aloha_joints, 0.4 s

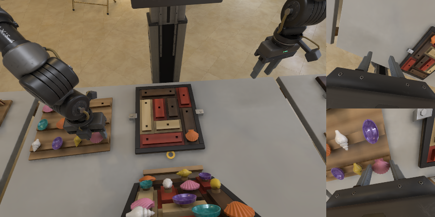R joints 91 42 -122 94 -58 -1 -36, 516 -361 839, 0 0 -100, 6 100 0, 49. L joints 107 36 -114 126 -71 3 8, 430 240 981, 0 0 -100, 17 -99 0, 47. Torso joints 772. Camera 790 -165 1393, -54 9 -84, 15 99 1
[1.869, 0.625, -1.985, 2.205, -1.239, 0.057, 0.142, 0.43, 1.595, 0.740, -2.138, 1.634, -1.017, -0.017, -0.627, 0.45, 0.772]

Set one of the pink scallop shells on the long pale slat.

[1.868, 0.625, -1.985, 2.204, -1.238, 0.056, 0.140, 0.43, 1.590, 0.661, -1.982, 1.753, -1.179, -0.053, 0.204, 0.41, 0.772]
